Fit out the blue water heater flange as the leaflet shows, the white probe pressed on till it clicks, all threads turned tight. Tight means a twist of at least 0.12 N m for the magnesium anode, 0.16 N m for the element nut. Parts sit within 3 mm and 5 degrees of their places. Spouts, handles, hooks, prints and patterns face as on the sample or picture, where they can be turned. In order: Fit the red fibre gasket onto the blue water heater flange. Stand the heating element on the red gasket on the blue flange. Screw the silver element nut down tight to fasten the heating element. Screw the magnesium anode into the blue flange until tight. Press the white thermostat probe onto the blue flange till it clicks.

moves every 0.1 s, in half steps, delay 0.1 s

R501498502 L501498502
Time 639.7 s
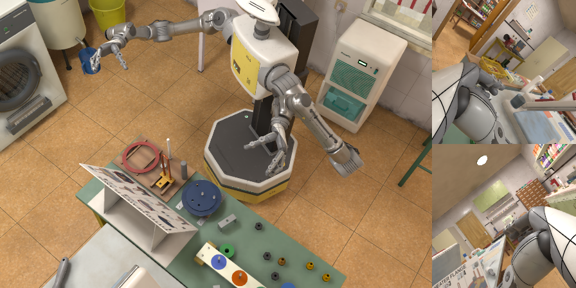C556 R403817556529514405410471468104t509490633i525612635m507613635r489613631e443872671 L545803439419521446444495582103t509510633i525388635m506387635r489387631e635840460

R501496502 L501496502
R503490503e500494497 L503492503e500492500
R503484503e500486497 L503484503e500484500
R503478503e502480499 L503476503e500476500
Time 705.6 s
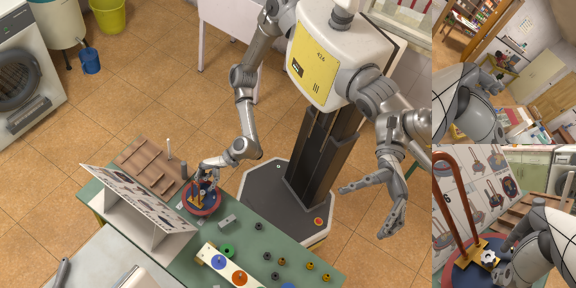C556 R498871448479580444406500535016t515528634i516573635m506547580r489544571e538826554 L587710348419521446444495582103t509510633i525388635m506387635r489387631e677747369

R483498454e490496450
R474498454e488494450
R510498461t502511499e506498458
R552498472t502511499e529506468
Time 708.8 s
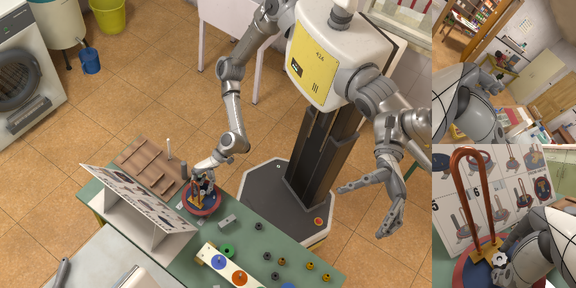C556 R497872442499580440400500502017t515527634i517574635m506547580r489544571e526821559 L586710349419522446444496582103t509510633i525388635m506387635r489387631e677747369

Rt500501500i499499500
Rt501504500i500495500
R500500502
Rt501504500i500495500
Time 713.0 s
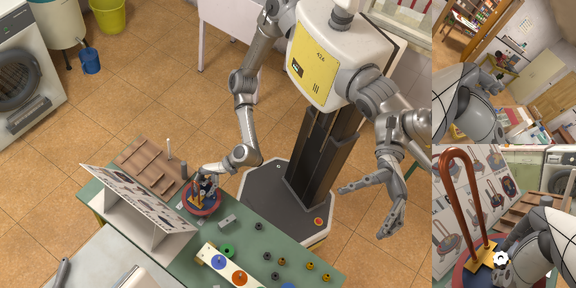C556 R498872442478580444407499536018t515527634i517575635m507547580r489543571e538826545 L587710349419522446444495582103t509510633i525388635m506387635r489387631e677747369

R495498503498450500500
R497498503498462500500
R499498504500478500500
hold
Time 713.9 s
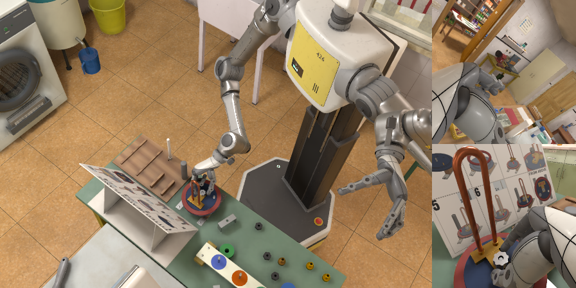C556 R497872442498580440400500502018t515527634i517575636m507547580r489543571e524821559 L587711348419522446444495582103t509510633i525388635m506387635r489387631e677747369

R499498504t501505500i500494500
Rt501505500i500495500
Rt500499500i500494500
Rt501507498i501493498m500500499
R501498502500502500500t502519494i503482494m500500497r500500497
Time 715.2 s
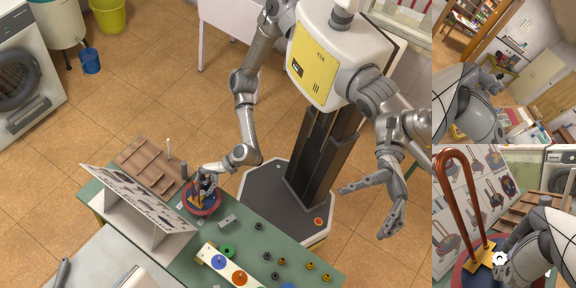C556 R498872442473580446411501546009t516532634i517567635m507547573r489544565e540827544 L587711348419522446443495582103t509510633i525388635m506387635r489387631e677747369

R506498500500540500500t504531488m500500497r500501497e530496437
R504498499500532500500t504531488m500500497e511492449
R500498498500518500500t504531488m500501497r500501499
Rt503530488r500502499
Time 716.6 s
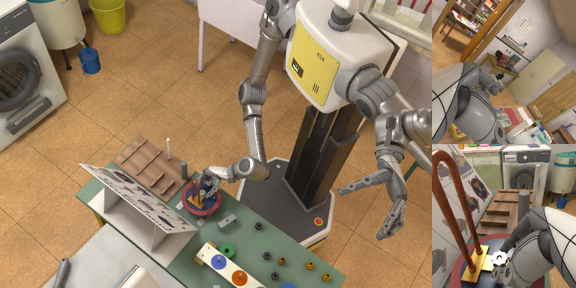C556 R498872442458580457429501571013t515530634i516570635m507548568r489546560e547826531 L587711348419522446444495582103t509510633i525388635m506387635r489387631e677747369

Ri500506500m500499505r500498506
Rt500498500i500504500m499500508r500498508
Ri500501500m499500507r500498507
Rm499500506r500499505
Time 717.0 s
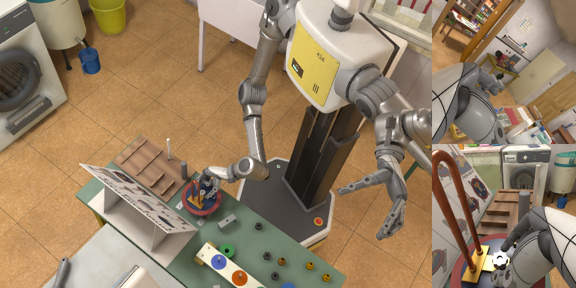C556 R498872442458580457429501571019t514526634i516575635m507548574r489544567e547826531 L587711348419522446444495582103t509510633i525388635m506387635r489387631e677747369

R500498502500498502500m500499504r500500503
R497498503500480502500m500500502
R497498505500458500500m500500502
R496500509500446500500e443498579
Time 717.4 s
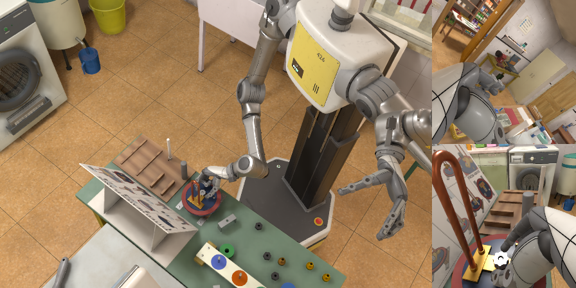C556 R498872442462580453423500563018t515526634i516575635m507547579r489544571e546826533 L587711348419522446444495582103t509510633i525388635m506387635r489387631e677747369

R494498509498442500500e433490580
R495498505498448500500e437484569
R497498503498458500500
R500498502500474500500
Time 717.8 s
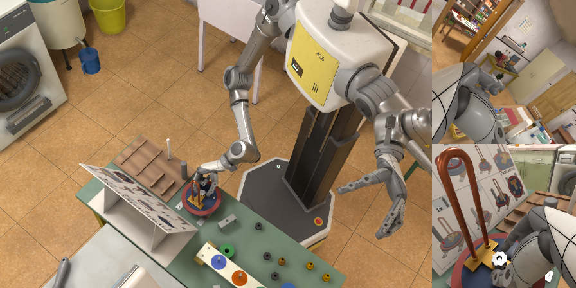C556 R497872442482580442405500530018t515526634i516575635m507547580r489544571e534825549 L587710349419522446444495582103t509510633i525388635m506387635r489387631e677747369

hold
hold
hold
R497498503498502500500t500501500i500499500
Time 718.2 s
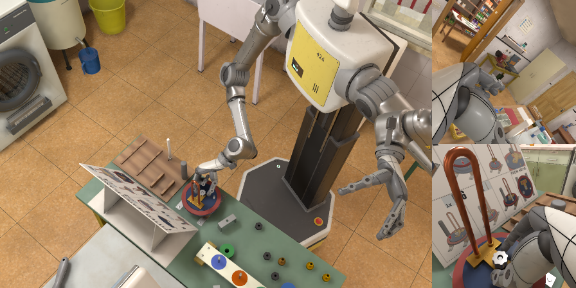C556 R498872442486580441403500522018t515526634i516575635m507547580r489544571e530823553 L587711348419522446444495582103t509510633i525388635m506387635r489387631e677747369

Rt501504500i500495500
R498498501
Rt501504500i500495500
Rt500499500i500495500
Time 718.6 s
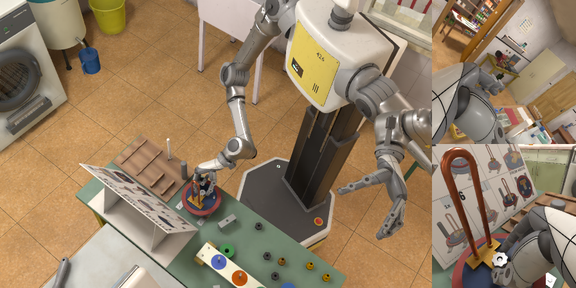C556 R497872442486579441403500523014t515528634i517571635m507547580r489544571e530823553 L587710348419522446444495582103t509510633i525388635m506387635r489387631e677747369

Ri500495500
Ri500495500
R501500502500502500500t500505499i500495498
R504500501500514500500t502518496i503484495m500500498r500500498
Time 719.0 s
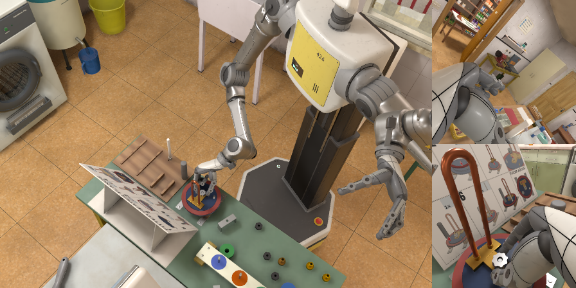C556 R497872442486579441403500523014t515527634i517567636m507547580r489544571e530823553 L587711348419522446444495582103t509510633i525388635m506387635r489387631e677747369

R506498501500528500500t503529491i505475489m500500496r500500497
R506498500500540500500t503531489i505472487r500500497e544514447
R506498500500546500500t503531489i503470486m500500497r500500497
R505496497500546502500t503530489m500500497r500500497
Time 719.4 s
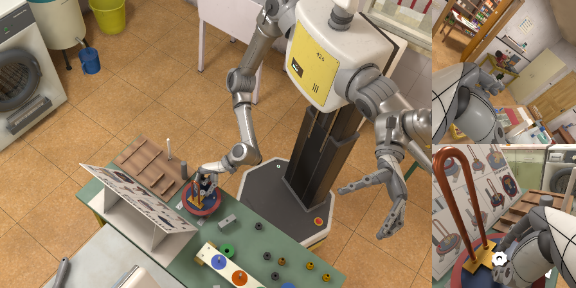C556 R498872442474580445410501544009t515531634i521566635m507547576r489544568e536826547 L587711348419522446443495582103t509510633i525388635m506387635r489387631e677747369

R505496497500544500500t503529489m500500497r500500497
R504498499500538500500t503530489m500500497r500501497
R504498501500530500500t503529489i503471486m500500497r500501497e520494452
R505498505502518500500t504528489i504470486m500500497r500501497
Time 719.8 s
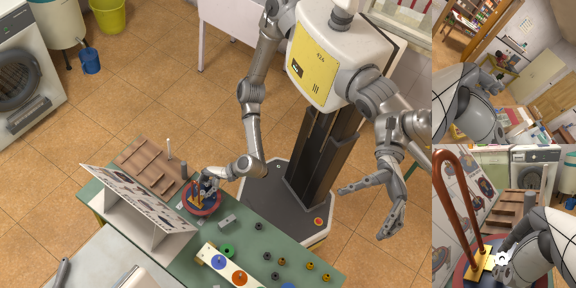C556 R497872441459579455426501568008t516532634i519566635m507547573r489544564e546827534 L587711348419522446443495582103t509510633i525388635m506387635r489387631e677747369

Rt504528490m500500497r500501497
R504496507500502500500t504528490i504471487m500501497
Rt504528490r500501498
Rt503522493i504478491r500501499
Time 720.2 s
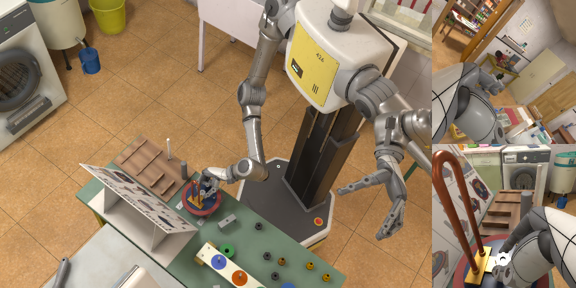C556 R497872441457580457430501571009t516532634i517565635m507548569r489546561e547826530 L587711348419522446444495582103t509510633i525388635m506387635r489387631e677747369

Rt501508498i501492498m500500501r500500501
Rt500499500i500501500m500499501
Rr500499501
Rt500499500
Ri500499499
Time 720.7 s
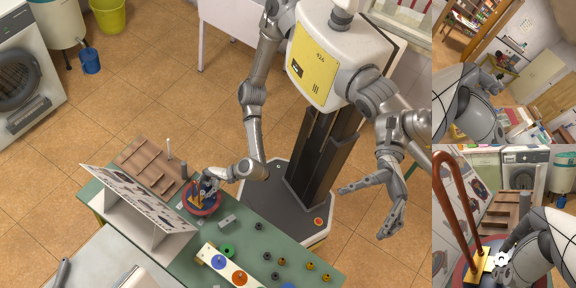C556 R498872442457580457430501571012t515530634i517569636m507547569r489545561e547826530 L587711348419522446444495582103t509510633i525388635m506387635r489387631e677747369

Rt500498499i500501499
Rt499494499i499507499m500500502r500499503
Rt498490500i499512500m500500505r500499506
Rt498489500i499513500r500499506
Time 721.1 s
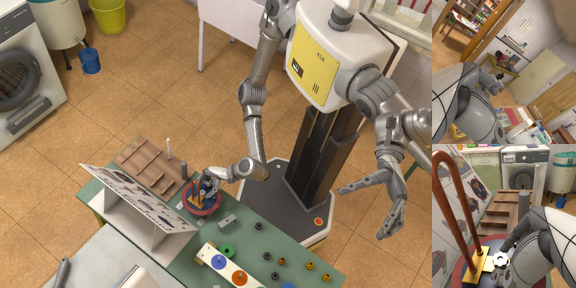C556 R498872442457580457430501571018t515526633i516572635m507547570r489545563e547826531 L587711348419522446444495582103t509510633i525388635m506387635r489387631e677747369

Rt498490501i500512501m500500507r500499506
Rt499493500i501509500m500500506r500499504
Ri500505500m500500505r500500503
hold
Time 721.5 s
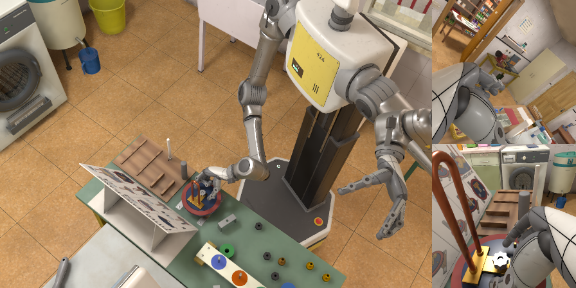C556 R498872442457580457430501571036t513514634i516587635m507547578r489543570e547826530 L587711348419522446444495582103t509510633i525388635m506387635r489387631e677747369

Rr500500501
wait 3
R499496504
R498480508
R497462514
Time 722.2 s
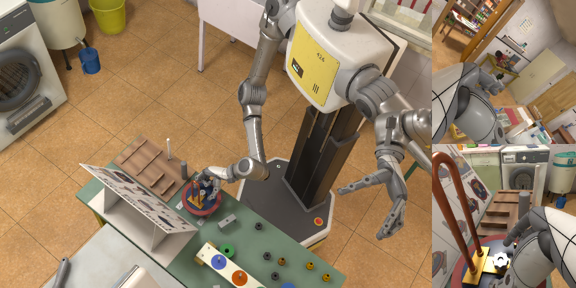C556 R498871442457580457430501571038t512513634i516588635m507547580r489543571e547826531 L587711348419522446444495582103t509510633i525388635m506387635r489387631e677747369

R491446527500496500500
R485436544500492500500
R476430564500488500500e467502574
R469430583500484500500e458498593
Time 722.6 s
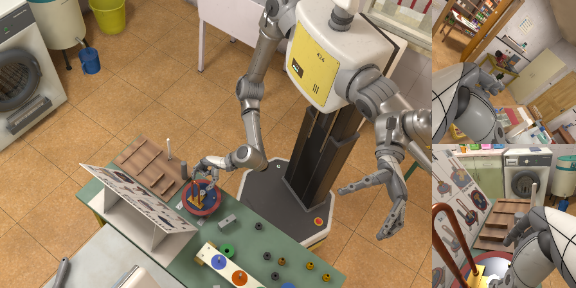C556 R495859449459580456427501568038t512513634i516588635m507547580r489543571e545827537 L587711348419522446444495582103t509510633i525388635m506387635r489387631e677747369

R462440594500480502500e459494607
R460452593500480502500e460488610
R463472583500482500500e465482598
R465492567502486500500e473480582
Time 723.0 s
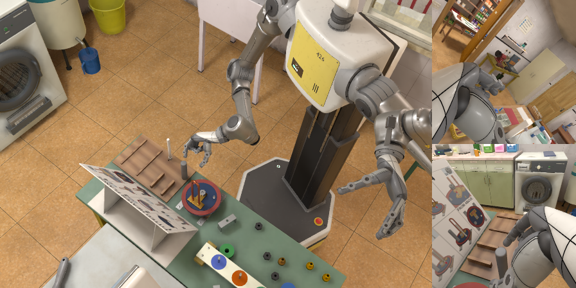C556 R488848467466580450418501558038t512513634i516588635m507547580r489543571e537826559 L587710349419521446444495582103t509510633i525388635m506387635r489387631e677747369

R473510541502490500500
R483520516
R493516504
hold
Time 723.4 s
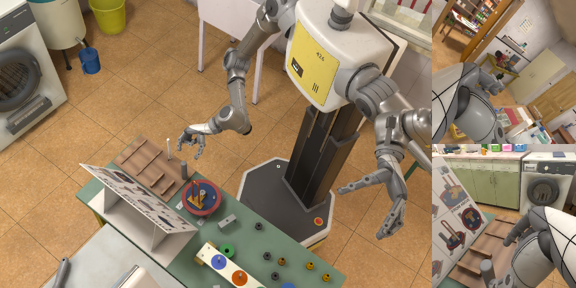C556 R483850474469580449415501552038t512513634i516588635m507547580r489543571e533823571 L587710348419522446444495582103t509510633i525388635m506387635r489387631e677747369

hold
hold
R496512493i500498500
R490528483t500504500i500495500
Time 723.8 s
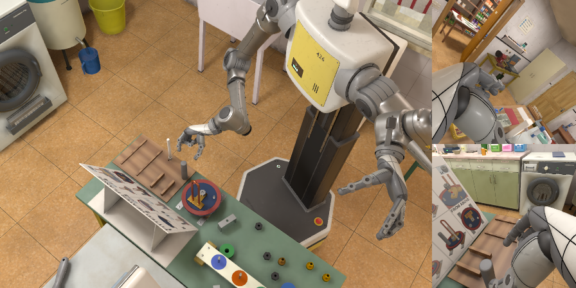C556 R482851474469580449415500553038t512513634i516588635m507547580r489543571e533823572 L587710348419522446444495582103t509510633i525388635m506387635r489387631e677747369

R489532479500498502500t501507500
R488530481t501510500i500495500e492500484
R489526485i500495500e489500485
R492520490t500501500i500495500e493500486
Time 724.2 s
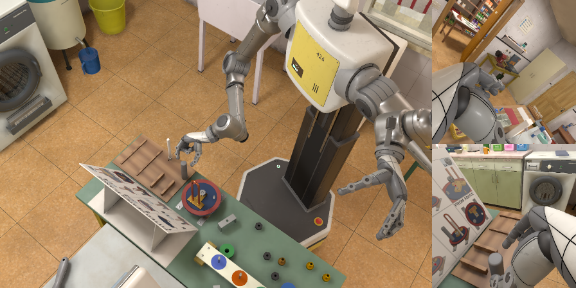C556 R480858469469580449415500552028t514521634i516582635m507547580r489543571e532823568 L587711348419522446444495582103t509510633i525388635m506387635r489387631e677747369

R497510495t500500501
Rt499499500
R501500502t500505499i501494499m500500499r500500499
Rt500502500i500499500m500500501r500500501
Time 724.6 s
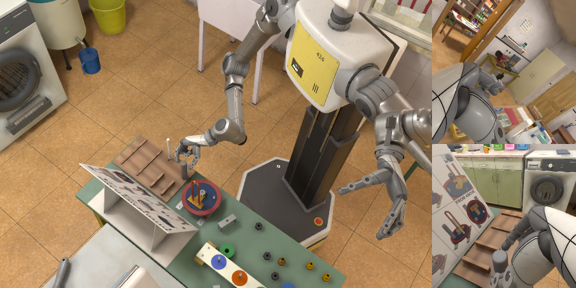C556 R479860468469580449415500552025t514522634i516578635m507547580r489543571e531823566 L587710348419522446444495582103t509510633i525388635m506387635r489387631e677747369

Rt500503500i500497500m500500501r500501500
Rt500499501i500503501r500500501
Rt500501500i500498500
R501498502500502498500t501504500i500496500
Rt501505500
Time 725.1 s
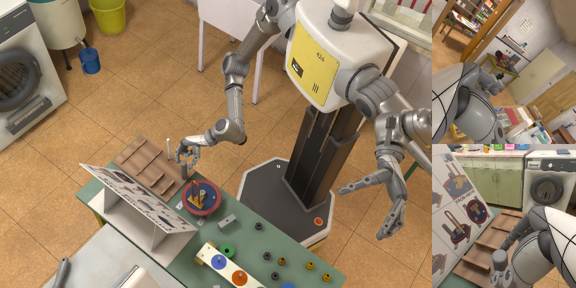C556 R479860468469580449415500552021t514524634i517576635m507547580r489543572e532823566 L587711348419522446444495582103t509510633i525388635m506387635r489387631e677747369

Ri500496500
Rt501504500i500496500
Rt501504500i500496500
Ri500495500
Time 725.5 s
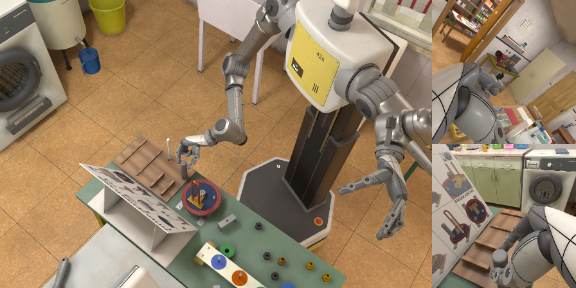C556 R479860468469580449415500553013t515530634i517571635m507547580r489543572e532823566 L587711348419522446444495582103t509510633i525388635m506387635r489387631e677747369

Rt501504500i500495500
R500496502t500502499i500497499r500500499
R500490502t501508498i501493498m500500498r500500498
R500480502t501513496i502488496m500500496r500500497
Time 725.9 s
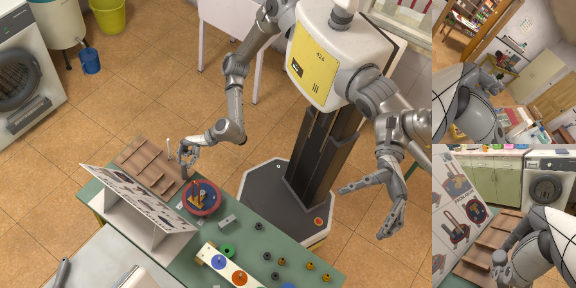C556 R479860468469581450415500553011t515531634i516569636m507547580r489543571e532823565 L587711348419522446444495582103t509510633i525388635m506387635r489387631e677747369

R501468502t501514496i502487496r500500497
R501460502t501514496i502486496m500500497r500500497
R501456504t501514497m500500497r500500497e488496497
R501464502t501514497m500500497r500500497e488494499
